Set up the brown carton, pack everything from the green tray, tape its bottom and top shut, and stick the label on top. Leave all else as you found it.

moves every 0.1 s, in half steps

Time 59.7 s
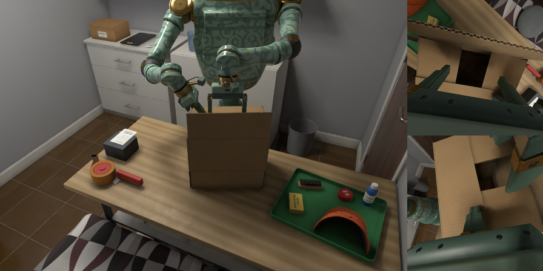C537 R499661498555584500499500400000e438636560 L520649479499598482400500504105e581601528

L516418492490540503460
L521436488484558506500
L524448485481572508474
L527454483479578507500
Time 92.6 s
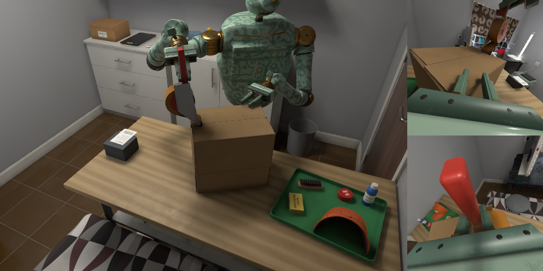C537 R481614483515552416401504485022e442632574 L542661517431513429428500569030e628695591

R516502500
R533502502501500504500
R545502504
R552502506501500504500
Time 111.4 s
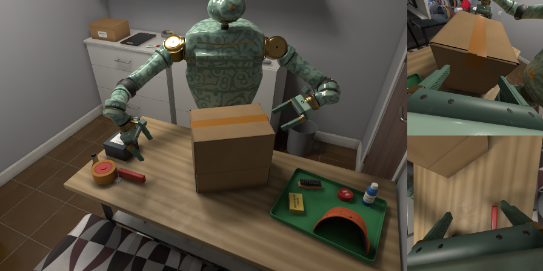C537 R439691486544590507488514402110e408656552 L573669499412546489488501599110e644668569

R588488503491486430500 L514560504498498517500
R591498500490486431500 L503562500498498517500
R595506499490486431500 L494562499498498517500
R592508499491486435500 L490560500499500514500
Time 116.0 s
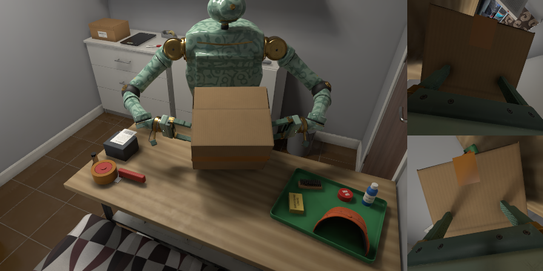C537 R484684502595516474498589545110e403676582 L563682498403510479501411454110e643674577

R517496514561506489500 L488512507560508492500e513464466
R517500512561508489500 L488516507560508492500e508468462
R516504510561510486500 L486520509559510493500
R516508510561510486500 L486524509558510491500e492490462
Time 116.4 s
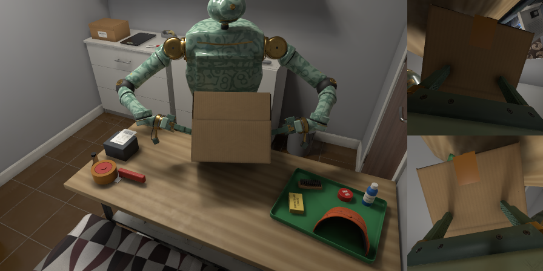C537 R485685505595524480502560580110e398668580 L564684498402519489498440420110e645668571

R515514509561510489500 L485526510558510491500e484500464
R515524503561510489500 L485534510559510493500e479506465
R514532499561508489500 L485542510557508494500e473516468
R515538496551508489500 L485546510549508493500e471520475
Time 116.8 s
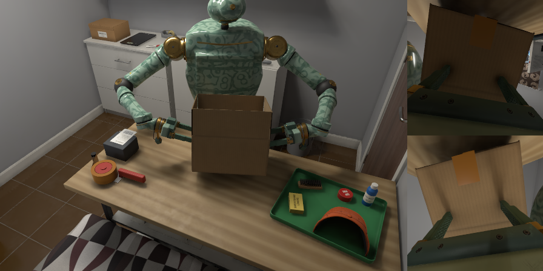C537 R485691508596527490505520598110e398666576 L564691498403524501494481402110e642669565

R513538494538508492500 L484542508535508495500e471522480
R513534494523508494500 L483538511520506496500e473526486
R513530494513508497500 L483534511512506498500e478524492
R513518494
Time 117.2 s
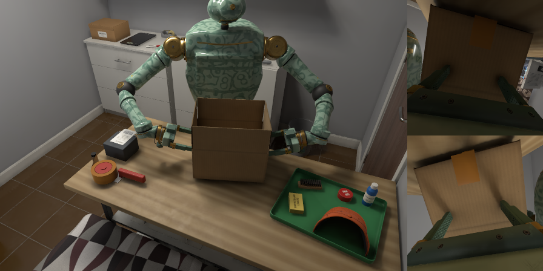C537 R485699508596526495505501600110e401669574 L564699498404526506494500400110e638673563

L484506508
hold
hold
R482494497e495504519 L515496506497508500500e494506499
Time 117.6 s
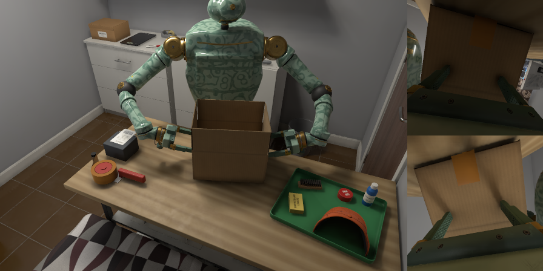C537 R485700508596527495505501600110e401669574 L564700498404526506494500400110e637673563

R452490501498506504500e485494526 L545492504496510495500e503496500
R444488510489492527500 L558486507484518474500e519470492
R454480520480476551500 L550480513470530455500
R464476522474466566500 L541476515462538441500
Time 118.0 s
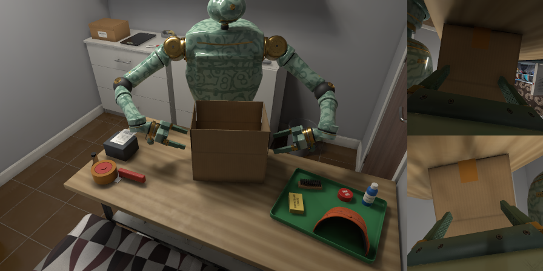C537 R475697510590544498497509600110e396662575 L574697500411544514480491403110e641668562

R468474521471462571500 L537476516461540437500
R470472520469460572500 L536474515458540434500
R468472518471460571500 L536472512456538435500
R464470516469460570500 L539470512459538438500
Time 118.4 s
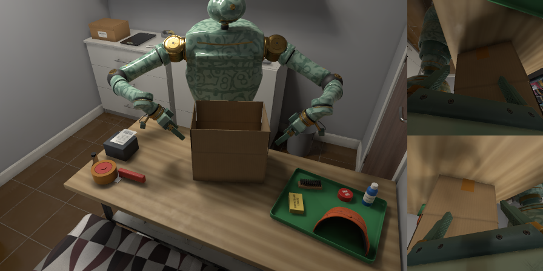C537 R468692514555583506462519590110e395650568 L581692503448584515446481418110e644656557

R464468516468456565497 L540470514463538442500
R467468517468450555500 L541470515466536450500
R470468514469446544483 L542472520470534457495
R470470514470440533500 L543474527476532468500
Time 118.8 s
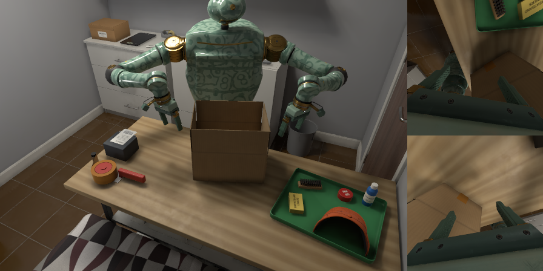C537 R461685516516598495426516565090e396643563 L590686506486599500421488440110e647648556

R472470516471432524483 L544478531482530476490
R474470516473424512500 L545482536489526483500
R476472518477420503483 L547484541492524491495e530480555
R477474519477418501500 L548486543495524494500
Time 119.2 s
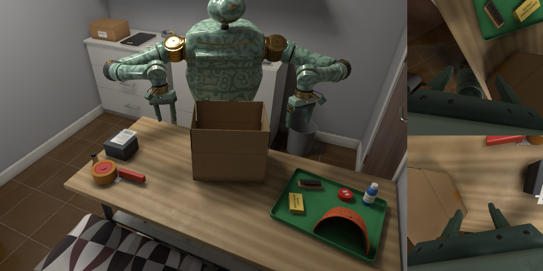C537 R455678519513598482402515514056e391640570 L600681513498600490409494459095e653643566

R478472521479416499482 L550488545496524495496
R478472521479416499500 L548488543496522495500
R478474521479414499483 L548486543495522497495
R477474522479414499500 L548486543495522497500
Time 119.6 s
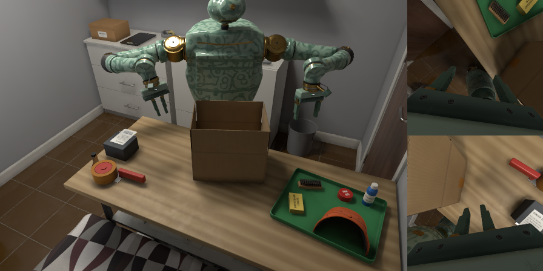C537 R451673524526594479413513452021e386636585 L611679522500599487403496476086e660632582

R477472522479414499487 L550486545496524495496
R477474522479418499500 L548488543496522495500
R479476522480422498494 L543488540496520495500
R484482516486442499500 L531490529497516497500
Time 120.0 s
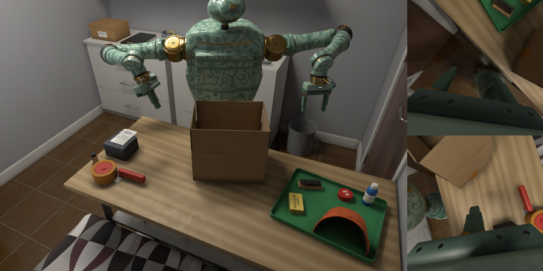C537 R446667529538591485457504410000e384629595 L621676531501599483400500492082e660614600

R490488510492462499500 L521494519499510498500
R495496504496482501500 L511498507
R498498501 L504498502500502500497
R500500500500500500500 L501500502500502500497
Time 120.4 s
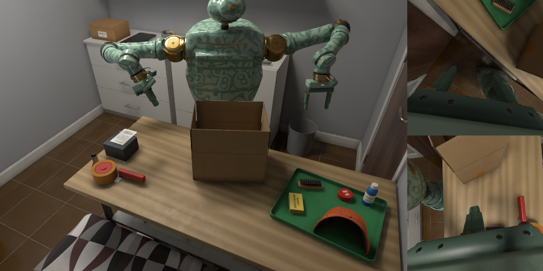C537 R445666530541591489474500404000e384628596 L623675534501598483400500497079e659611605

L501500502500500500500
L500500500
hold
hold
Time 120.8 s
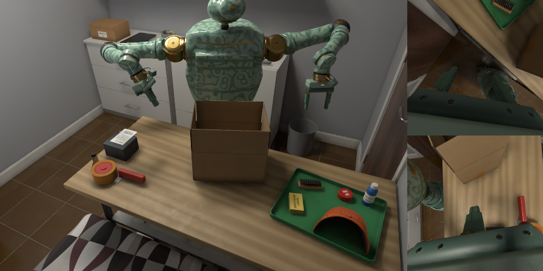C537 R445666530541591489474500404000e384628596 L624675534501598483400500497079e659611605

hold
B500502497
B500508489
R501498502 B501517476
B501526463
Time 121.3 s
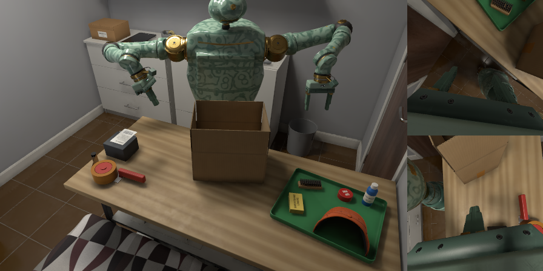C537 R445666533541590487470500405000e387628601 L624675530500598483400500500079e662611600

B502534452
B503541443
B503546435
B504550429
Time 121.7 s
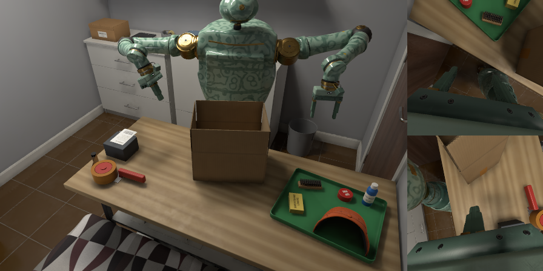C537 R449666544538591481455500411000e403628621 L625675512497598483401500517079e674611575

B504552425
B505554424
B504553426
B504550430
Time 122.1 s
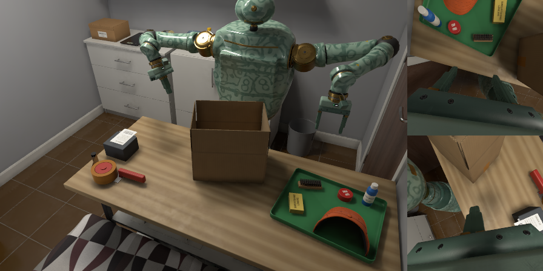C537 R458666559533591473436500423000e430628644 L622675488493598484408500538079e684611539

B504546434
B503541442
B502534452
B501526463
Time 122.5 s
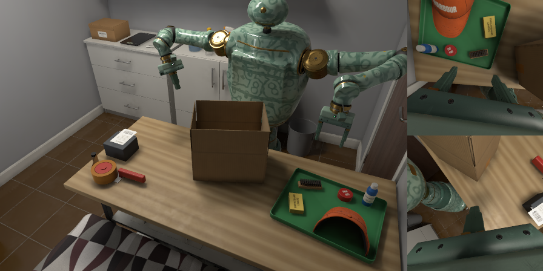C537 R467666568527591468424500436000e454628658 L616675470491599486416500554079e685611509

B501517475
B500509487
hold
hold
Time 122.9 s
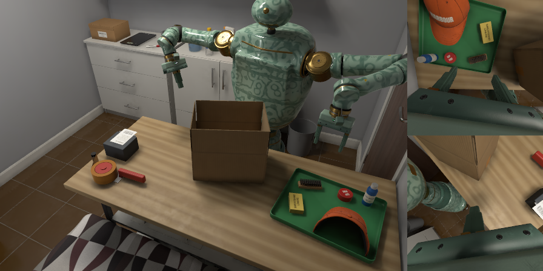C537 R469666571526591466420500439000e461628661 L614675465490599486419500558079e685611501

hold
hold
hold
R501496502 L500500500
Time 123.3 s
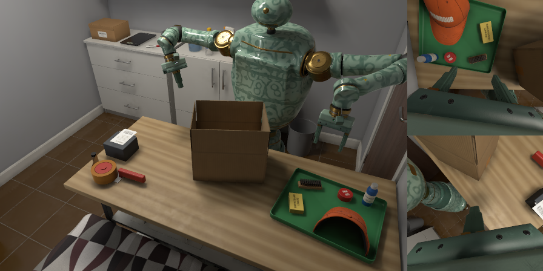C537 R469666571526591466421500439000e461628660 L614675465490598486419500558079e685611501

R501490502e500492500 Le500496497
R500480500e500486500 L500502500e501490494
R500474500e500482500 L501502502e499486493
R501470502e502478499 Le501484492
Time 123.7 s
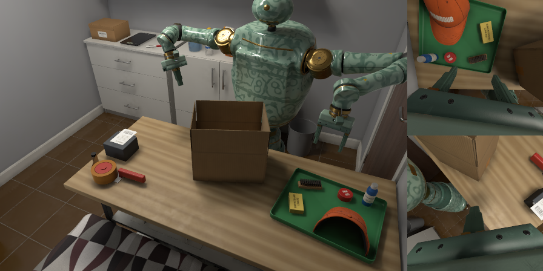C537 R469662571526591466421500439000e461626660 L614676465490599486419500558079e685609500

R501464502e502474499 Le500482490
R501460502e502472499 Le500478490
R500462500e502474499 Le498478491
R500462500e502472499 L498498501e498480491
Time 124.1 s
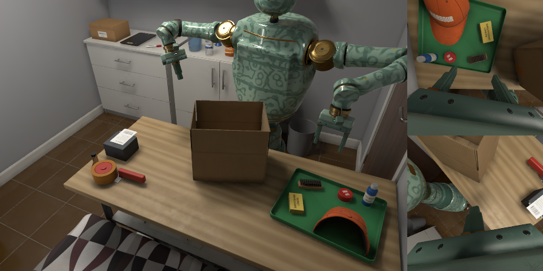C537 R469654571526591466421500439000e461620660 L614676465490598486419500558079e685605498

R500464500e500474497 Le498480491
R500468500e500476497 Le498482494
R500476500e500480497 L501498502e499486496
R500482500e502488499 Le499490498
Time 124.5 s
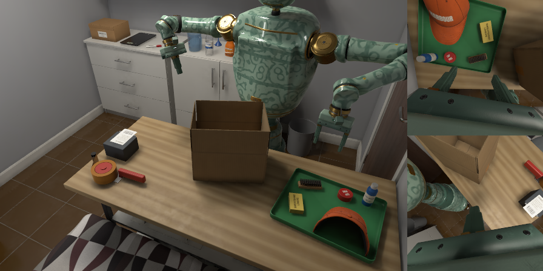C537 R469647571526591466421500439000e461615659 L614676466490599486419500558079e684601497

R500490500e500490500
R500496500e499498496
hold
hold
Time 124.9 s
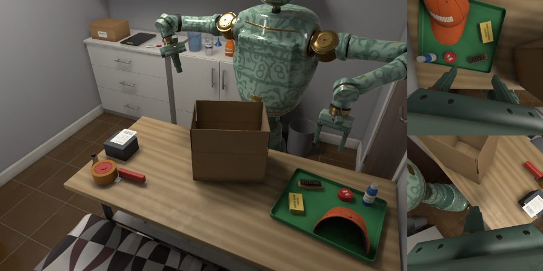C537 R469646571526591467421500439000e461614659 L614675466490598486419500558079e684600497

hold
hold
L498502501500504500500
L496510501503510500500
L493518504504516502500e499520496
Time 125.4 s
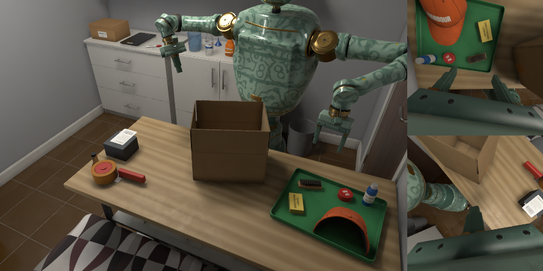C537 R469646571526591466421500439000e461614659 L613677466489599488421499562079e684601496

L489526506504522502500e496528493
L485532507504530499500e492530484
L482538507504536499500e484528477
L479542507504542499500e480528475
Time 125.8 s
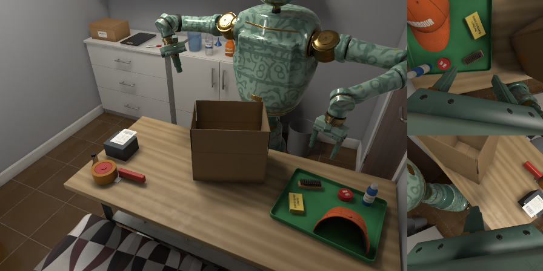C537 R469646571526591466421500439000e461614659 L610685467487599494438497578079e682607493

L479544507503548497500
L478540505502550496500
L483536501501552494500e471524472
L489534499499552493500e473516473
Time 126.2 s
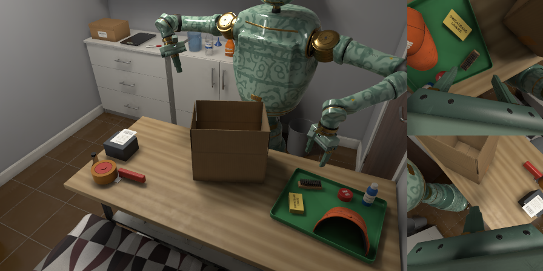C537 R469646571525591466421500439000e461614659 L605693468490600500471497596079e676613488

L495528494498548491500e473504473
L501522489497544490500e473492473
L505516488497538490500e474478475
L508512488498530491500e476482481
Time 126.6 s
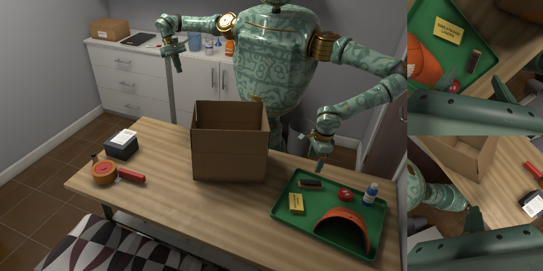C537 R469646571526591466421500439000e461614659 L605698466497600501502499600079e670612482

L510506490498522494500e485486489
L508504494499514496500
hold
L502500499499502498500
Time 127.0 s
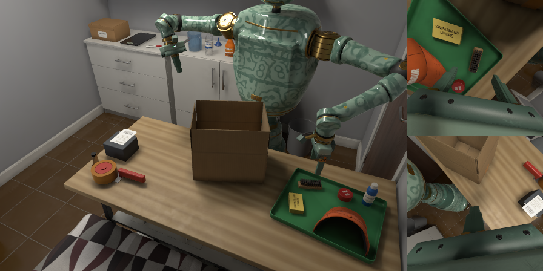C537 R469646571526591466421500439000e461614659 L606699464500600501511500599079e668610481

hold
hold
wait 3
L497500500
hold
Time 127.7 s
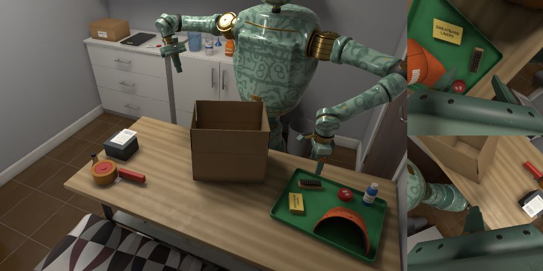C537 R469646571526591466421500439000e461614659 L606699464500600500511500599079e668610480

L500498500
hold
hold
L501520502500500500493
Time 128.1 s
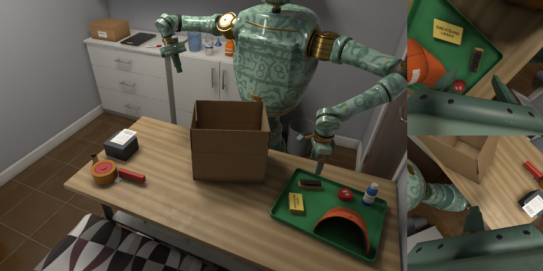C537 R469646571526591466421500439000e461614659 L606699464500600500511500599079e668610480

L501544504500502500474
L502572506e480530488
L501592507501502502497
L504590507501502502500
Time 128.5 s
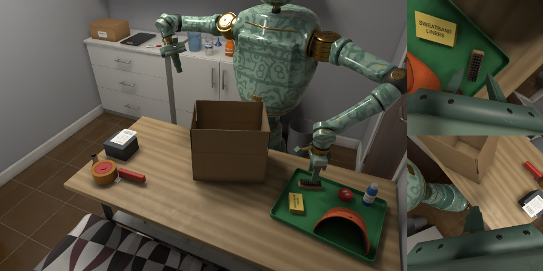C537 R469646571526591466421500439000e461614659 L606716465500600501513499599050e663615478

L503572503498502501500
L503556503
L501542502
L500524500
